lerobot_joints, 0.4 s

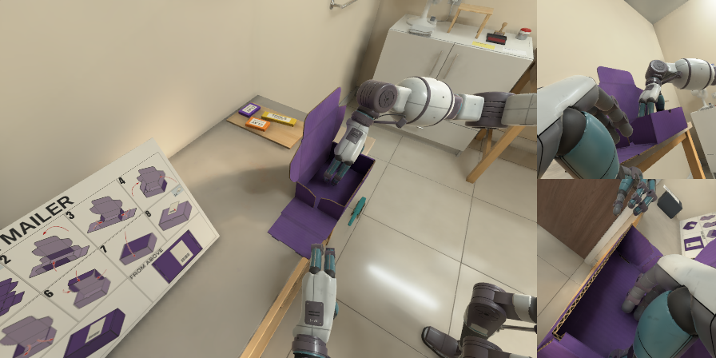R joints 77 32 -53 97 76 -71 -44, 720 -16 824, 15 1 -99, 0 100 1, 53, tips 22 22 153, 30 96 154, 6 95 154. L joints 26 39 4 97 130 -64 -70, 606 290 829, 19 -82 -54, -44 43 -79, 45, tips 21 -26 153, 30 -91 154, 6 -91 154. Torso joints 416. Base. Camera 581 588 1416, 38 -56 -74, -82 -58 2
{"right_j1.pos": 77.4, "right_j2.pos": 32.3, "right_j3.pos": -52.7, "right_j4.pos": 97.4, "right_j5.pos": 75.8, "right_j6.pos": -70.6, "right_j7.pos": -44.2, "right_grip.pos": 45, "right_thumb_x.pos": 21.8, "right_thumb_y.pos": 21.6, "right_thumb_z.pos": 153.2, "right_index_x.pos": 29.8, "right_index_y.pos": 95.5, "right_index_z.pos": 154.1, "right_middle_x.pos": 5.8, "right_middle_y.pos": 95.3, "right_middle_z.pos": 154.3, "left_j1.pos": 25.7, "left_j2.pos": 38.8, "left_j3.pos": 4.1, "left_j4.pos": 96.6, "left_j5.pos": 129.6, "left_j6.pos": -64.4, "left_j7.pos": -70.2, "left_grip.pos": 38, "left_thumb_x.pos": 20.9, "left_thumb_y.pos": -25.7, "left_thumb_z.pos": 152.9, "left_index_x.pos": 30.0, "left_index_y.pos": -90.6, "left_index_z.pos": 154.1, "left_middle_x.pos": 5.6, "left_middle_y.pos": -90.9, "left_middle_z.pos": 154.1, "t1.pos": 416.4, "forward.pos": 0.0, "left.pos": 0.0, "turn_left.pos": 0.0}

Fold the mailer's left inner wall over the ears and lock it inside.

{"right_j1.pos": 76.5, "right_j2.pos": 32.2, "right_j3.pos": -53.0, "right_j4.pos": 96.4, "right_j5.pos": 75.6, "right_j6.pos": -69.7, "right_j7.pos": -45.2, "right_grip.pos": 50, "right_thumb_x.pos": 24.2, "right_thumb_y.pos": 18.0, "right_thumb_z.pos": 154.0, "right_index_x.pos": 30.8, "right_index_y.pos": 100.6, "right_index_z.pos": 155.6, "right_middle_x.pos": 5.8, "right_middle_y.pos": 95.2, "right_middle_z.pos": 154.2, "left_j1.pos": 28.1, "left_j2.pos": 34.0, "left_j3.pos": 7.3, "left_j4.pos": 88.1, "left_j5.pos": 131.3, "left_j6.pos": -76.0, "left_j7.pos": -88.2, "left_grip.pos": 40, "left_thumb_x.pos": 21.0, "left_thumb_y.pos": -24.1, "left_thumb_z.pos": 152.9, "left_index_x.pos": 30.0, "left_index_y.pos": -91.8, "left_index_z.pos": 154.1, "left_middle_x.pos": 5.6, "left_middle_y.pos": -92.2, "left_middle_z.pos": 154.0, "t1.pos": 415.7, "forward.pos": 0.0, "left.pos": 0.1, "turn_left.pos": 0.0}
